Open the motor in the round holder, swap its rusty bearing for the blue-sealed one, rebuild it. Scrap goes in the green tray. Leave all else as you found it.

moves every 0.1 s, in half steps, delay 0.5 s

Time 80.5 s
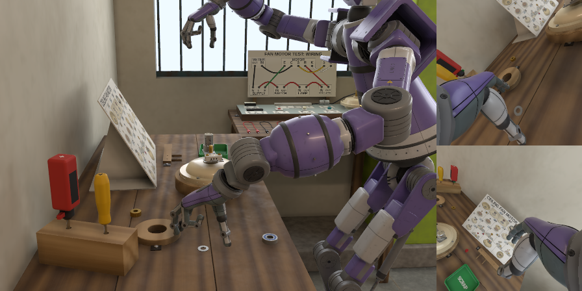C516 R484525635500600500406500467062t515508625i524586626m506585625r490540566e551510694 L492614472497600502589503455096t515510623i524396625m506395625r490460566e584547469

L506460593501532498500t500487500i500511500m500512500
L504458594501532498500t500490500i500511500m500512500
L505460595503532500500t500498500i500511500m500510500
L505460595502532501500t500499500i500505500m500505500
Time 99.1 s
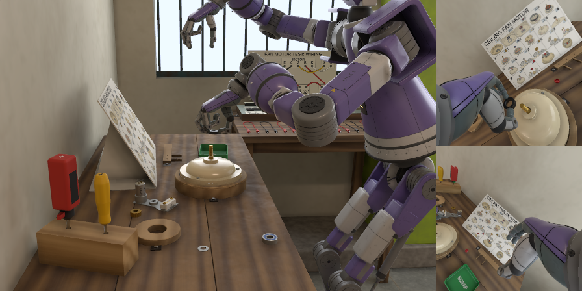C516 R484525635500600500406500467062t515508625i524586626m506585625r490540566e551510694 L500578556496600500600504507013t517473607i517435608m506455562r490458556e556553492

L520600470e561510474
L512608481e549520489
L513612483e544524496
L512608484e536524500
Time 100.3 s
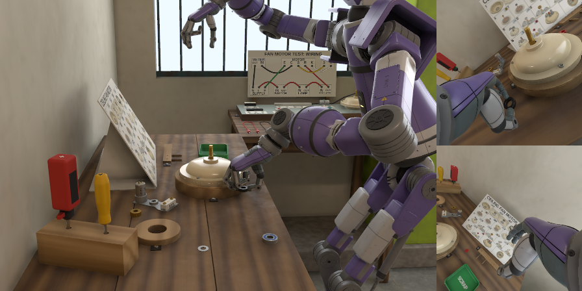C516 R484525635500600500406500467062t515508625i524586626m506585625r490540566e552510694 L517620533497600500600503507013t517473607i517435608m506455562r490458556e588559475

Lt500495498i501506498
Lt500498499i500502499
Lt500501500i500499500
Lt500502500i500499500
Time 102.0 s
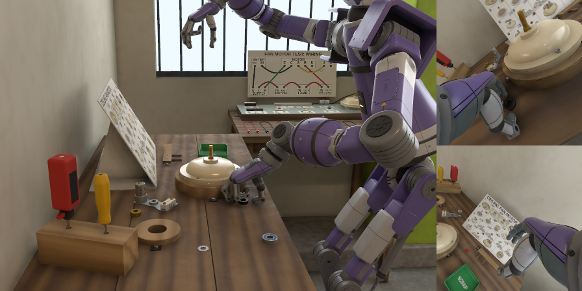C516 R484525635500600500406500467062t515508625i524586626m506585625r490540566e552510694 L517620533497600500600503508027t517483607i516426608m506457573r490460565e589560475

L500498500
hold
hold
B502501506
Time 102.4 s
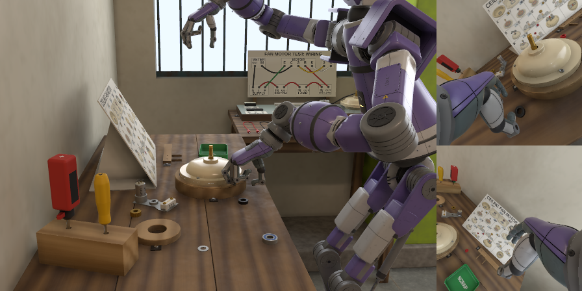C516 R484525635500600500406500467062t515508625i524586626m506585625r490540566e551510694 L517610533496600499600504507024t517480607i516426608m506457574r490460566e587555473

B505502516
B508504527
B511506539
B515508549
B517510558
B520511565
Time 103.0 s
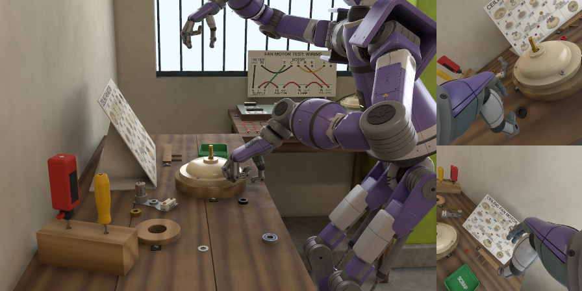C516 R483525632500600500406500465062t515508625i524586626m506585625r490540566e549510692 L518609531497600499600504509024t517480606i516426608m506457574r490460566e588555472

B521512572
B523513577
B523514580
B524514582
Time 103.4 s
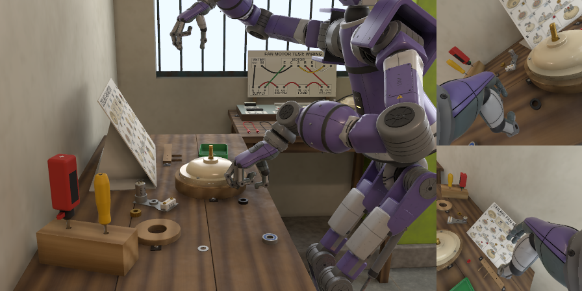C516 R473525610500600500412500453062t515508625i524586626m506585625r490540566e530510678 L521609514497600499597503523024t517480606i516426608m506457574r490460566e598555465

B524514581
B523514580
B522514577
B521512571
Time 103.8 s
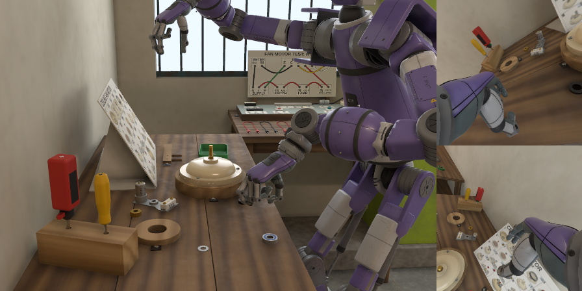C516 R463525576500600500422500437062t515508625i524586626m506585625r490540566e503510650 L529609491497600498591503541024t517480606i516426608m506457574r490460566e617555457

B519511564
B517509558
B514508549
B511506538
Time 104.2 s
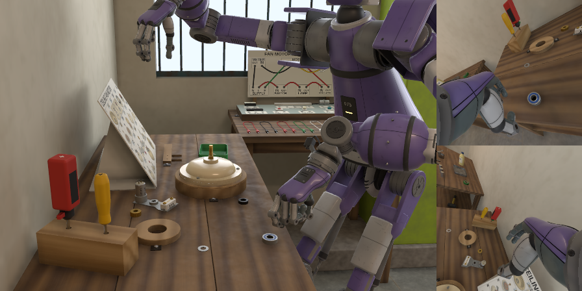C516 R461525532500600500439500420062t515508625i524586626m506585625r490540566e483510614 L544609466498600498579503561024t517480606i516426608m506457574r490460566e639555453

B508504527
B504502515
hold
hold
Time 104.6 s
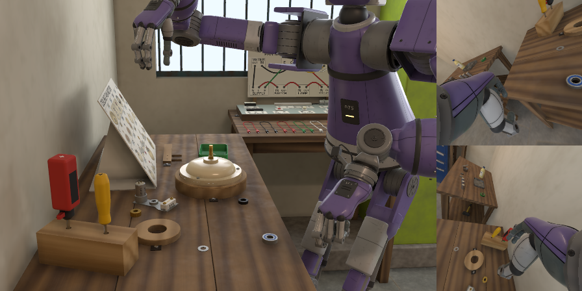C516 R466525499500600500455500411062t515508625i524586626m506585625r490540566e473510586 L560610449498600497567503574024t517480606i516426608m506457574r490460566e654555453

hold
hold
hold
R482512491500514500500
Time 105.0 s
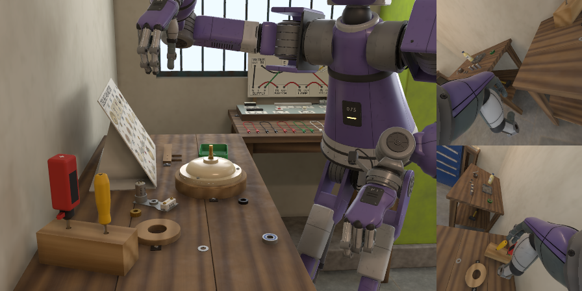C516 R470525487500600500461500408062t515508625i524586626m506585625r490540566e472510577 L567610444498600497562503579024t517480606i516426608m506457574r490460566e659555454

R466524482500530500500
R458532475500536500500
R456530476500536500500
R456530476500536500500
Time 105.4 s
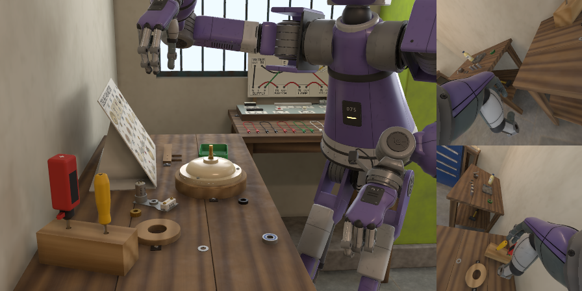C516 R470525488500600500461500408062t515508625i524586626m506585625r490540566e472510577 L567609444498600497562503579024t517480606i516426608m506457574r490460566e659555454

R456532476499538502500
R457532477500538503500
R456530476502538501500
R456528476500536500500
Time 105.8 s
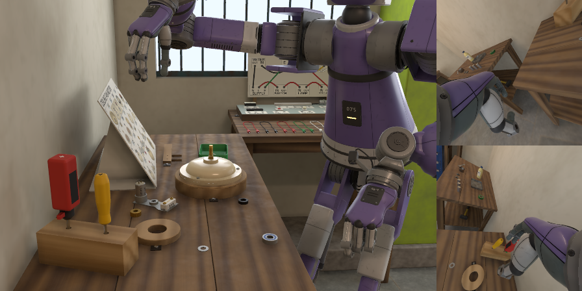C516 R462531483501600500441500419062t515508625i524586626m506585625r490540566e471511573 L567609444498600497562503579024t517480606i516426608m506457574r490460566e659555454

R457530477499536502500
R459530478499536502500
R458532475500536500500
R458530475500536500500
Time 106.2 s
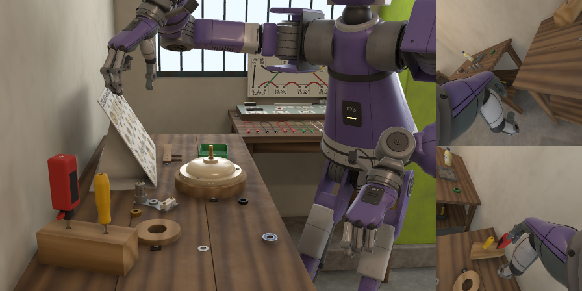C516 R454537479500600500423500436062t515508625i524586626m506585625r490540566e472513566 L567609444498600497562503579024t517480606i516426608m506457574r490460566e659555454

R457530474500536503500
R456530476500536503500
R456530476499536502500
R456532476500538500500
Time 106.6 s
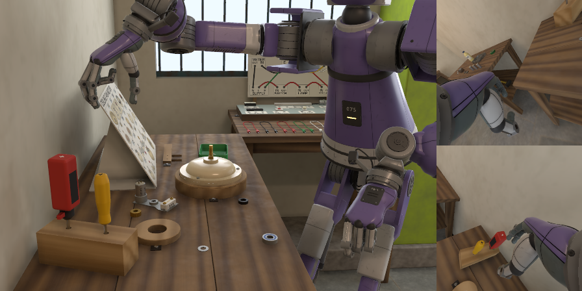C516 R444544474501600500408501461062t515508625i524586626m506585625r490540566e473514557 L567609444498600497562503579024t517480606i516426608m506457574r490460566e659555454

R457532474500536500500
R458530475500536503500
R463526479500532503500
R477516487499520502500
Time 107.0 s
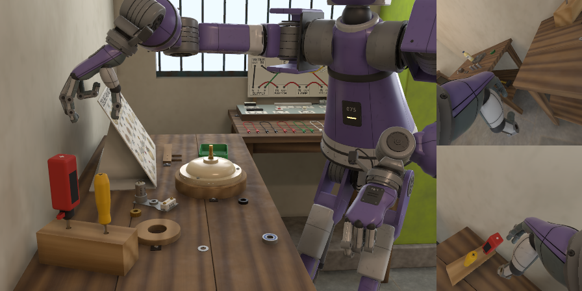C516 R436549469500600500401500483062t515508625i524586626m506585625r490540566e477515545 L567609444498600497562503579024t517480606i516426608m506457574r490460566e659555454

hold
hold
hold
hold
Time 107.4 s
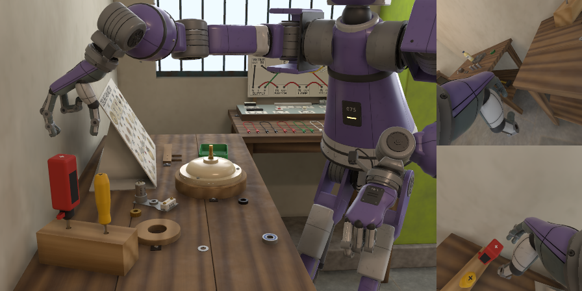C516 R427556464501600500400501510062t515508625i524586626m506585625r490540566e486515527 L567609444498600497562503579024t517480606i516426608m506457574r490460566e659555454

hold
R496512495500504500500
R492524491500508500500
R495526491502508501500e567498430
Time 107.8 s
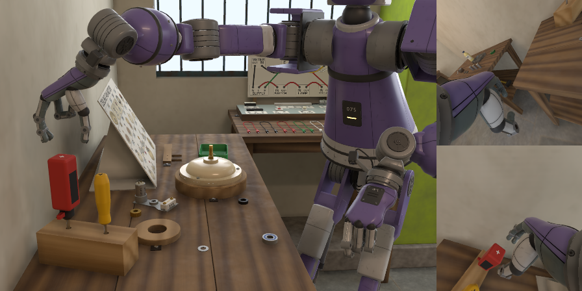C516 R425557463500600500401500515062t515508625i524586626m506585625r490540566e488515525 L567609444498600497562503579024t517480606i516426608m506457574r490460566e659555454

R498514496e548496454
R500504500e519498482
Re502500497
hold
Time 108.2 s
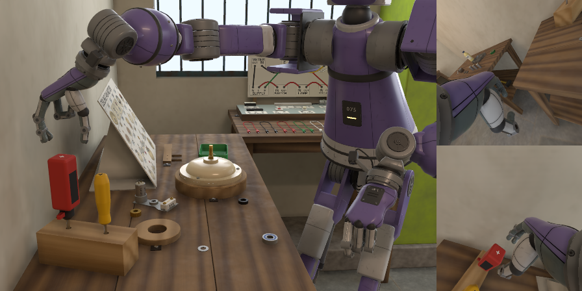C516 R424559463500600499402500517062t515508625i524586626m506585625r490540566e492515520 L567609444498600497562503579024t517480606i516426608m506457574r490460566e659555454

hold
hold
hold
hold
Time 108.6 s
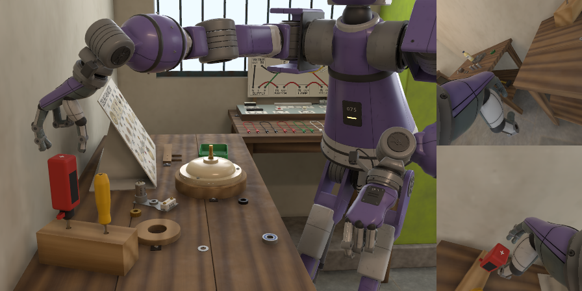C516 R424561462500600500402500520062t515508625i524586626m506585625r490540566e499515514 L567609444498600497562503579024t517480606i516426608m506457574r490460566e659555454

R500502500
hold
hold
hold
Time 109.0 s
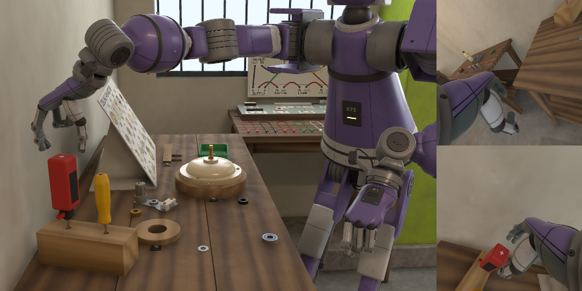C516 R424561462500600500402500520062t515508625i524586626m506585625r490540566e499515514 L567609444498600497562503579024t517480606i516426608m506457574r490460566e659555454

Re512498491
R502500501
R503500502 B501500500
B502500500
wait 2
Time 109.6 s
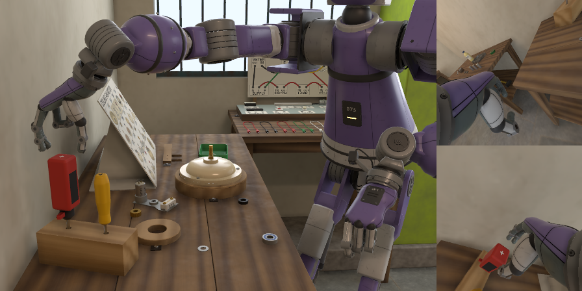C516 R424561462500600500402500520062t515508625i524586626m506585625r490540566e499515513 L567609444498600497562503579024t517480606i516426608m506457574r490460566e659555454

hold
R502498501
hold
hold
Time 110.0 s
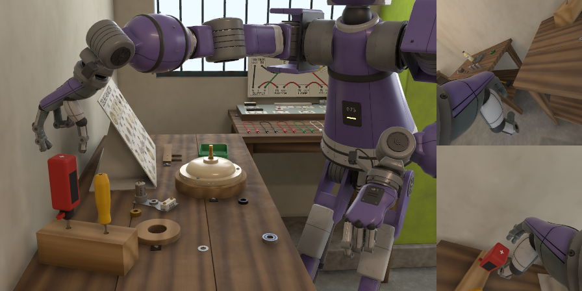C516 R424562462500600500402500520062t515508625i524586626m506585625r490540566e503514510 L567609443498600497562503579024t517480606i516426608m506457574r490460566e659555454

R497492498500502500500e460506532
R498488499e450508542
Re469504527
hold
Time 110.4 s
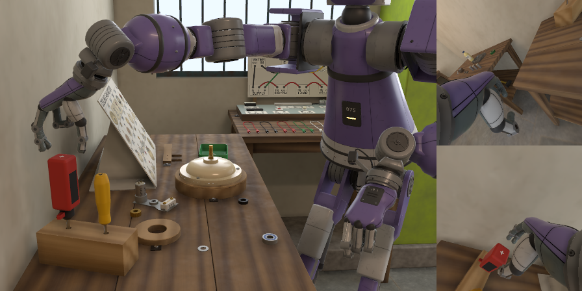C516 R424561462500600500402500520062t515508625i524586626m506585625r490540566e503514510 L567609443498600497562503579024t517480606i516426608m506457574r490460566e659555454

R500502500
hold
hold
hold
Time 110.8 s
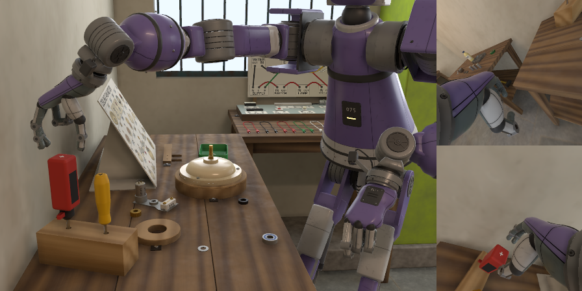C516 R423560462500600500402500521062t515508625i524586626m506585625r490540566e496515516 L567609444498600497562503579024t517480606i516426608m506457574r490460566e659555454

R500496500e487502510 L500504500e502510504
Re475508519 L502512501e503528512
Re471514521 L500520503501500498500e502544517
R500496500e473518519 L500526503e503554520
Re474522518 L500532500e502562517
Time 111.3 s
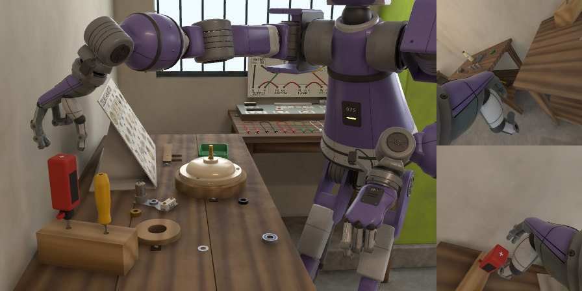C516 R423560462500600500402500521062t515508625i524586626m506585625r490540566e496515515 L567609443498600497562503579024t517480606i516426608m506457574r490460566e659555454

Re477524513 L500536500e504568518
Re481524508 L500538500e499568517
R500496500e486522505 L500538500e500568520
Re490522503 L500538500e500568520
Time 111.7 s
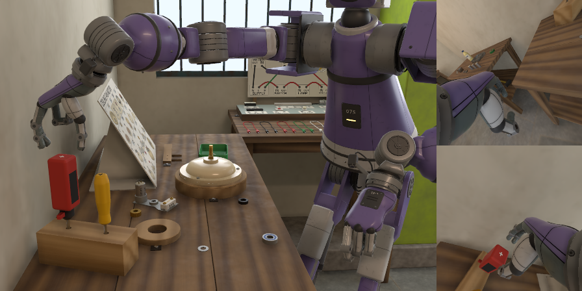C516 R423560462499600500402499521062t515508625i524586626m506585625r490540566e491517519 L567613444499600498562502579024t517480606i516426608m506457574r490460566e659563457

R500500500e493520500 L498534499e499564522
Re497518498 L498532499e499560522
Re497514498 L498526499499500502500e497552523
R500502500e500512497 L498520499e497546523
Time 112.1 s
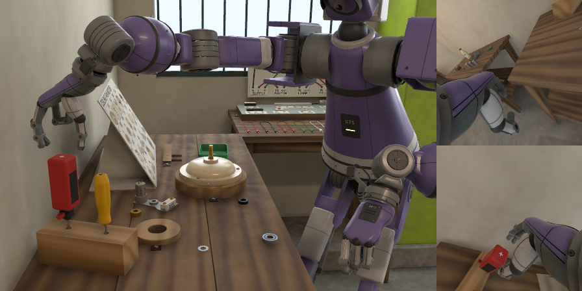C516 R424560462499600500402499521062t515508625i524586626m506585625r490540566e487523521 L567620444499600498562502579024t517480606i516426608m506457574r490460566e659577461

L500512500e496534522
L500504500e495524519
hold
hold
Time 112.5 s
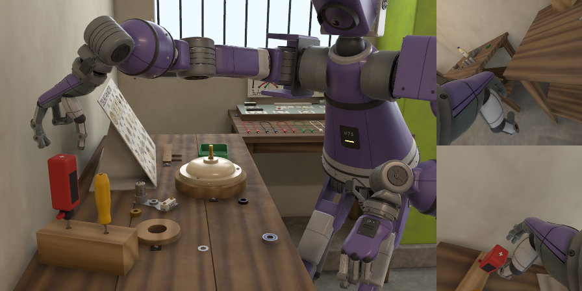C516 R423560462500600500402500521062t515508625i524586626m506585625r490540566e486527521 L567628444498600498562503579024t517480606i516426608m506457574r490460566e659590465

L500502500
hold
R497498498
R494488495500504500500
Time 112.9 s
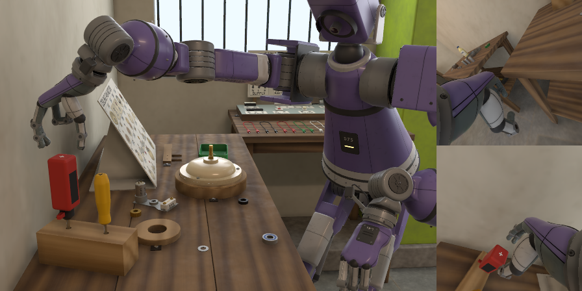C516 R424560462500600500402500521062t515508625i524586626m506585625r490540566e486527521 L567629443498600497562503579024t517480606i516426608m506457574r490460566e658595469

R492478494500506500500
R497484498
hold
hold
R497500500
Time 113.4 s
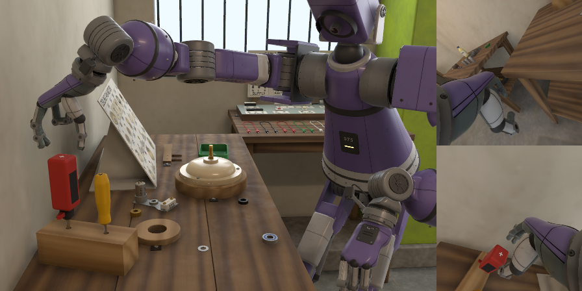C516 R423559462500600500402500521062t515508625i524586626m506585625r490540566e489526518 L567629444498600497562503579024t517480606i516426608m506457574r490460566e658595469

hold
hold
hold
hold
